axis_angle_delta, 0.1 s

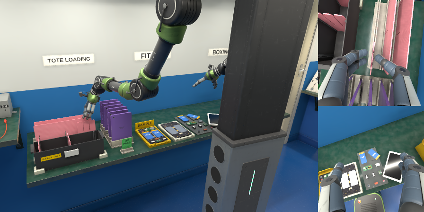R 553 -237 1121, 65 -4 -76, -12 -99 -5, 126, tips 0 -75 146, 12 74 147, -12 74 147. L 597 533 986, -13 44 -89, 99 15 -7, 17, tips 0 17 146, 12 -16 146, -12 -16 147. Base. Camera -674 595 1542, 86 -36 -37, -37 -93 3

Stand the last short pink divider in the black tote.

right position: 0.2 -0.2 -0.1; rotation: 0.58 0.55 -0.60 0.2
left position: 0.2 -0.1 0.0; rotation: 0.83 0.31 -0.46 0.2; gripper: 1.6; thumb: 0.0 0.0 0.0; index: 0.0 0.0 0.0; middle: 0.0 -0.1 0.0
base: -0.1 0.2 0.0
